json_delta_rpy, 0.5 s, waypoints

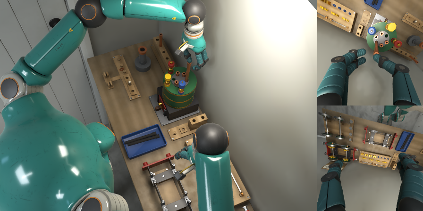R 294 -302 405, 1 -1 -100, 0 100 -1, 126, tips 0 -75 146, 12 74 147, -12 74 147. L 566 29 332, 5 -9 -99, -12 99 -9, 16, tips 0 16 144, 12 -18 146, -12 -18 147. Base. Camera 30 -445 1277, 31 38 -87, 80 -61 2

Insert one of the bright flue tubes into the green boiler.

{"right": {"position": {"x": 0.9, "y": 0.0, "z": -0.4}, "rotation": {"roll": 0.0, "pitch": 0.1, "yaw": 0.0}, "index": {"index_x": 0.0, "index_y": -0.1, "index_z": 0.0}, "middle": {"middle_x": 0.0, "middle_y": -0.1, "middle_z": 0.0}}, "left": {"position": {"x": 1.0, "y": 1.2, "z": -29.9}, "rotation": {"roll": 0.1, "pitch": 0.4, "yaw": -0.1}, "grip": 0.17, "thumb": {"thumb_x": 0.0, "thumb_y": 4.8, "thumb_z": 3.4}, "index": {"index_x": 0.0, "index_y": -0.1, "index_z": -0.1}, "middle": {"middle_x": 0.0, "middle_y": -0.1, "middle_z": 0.0}}}
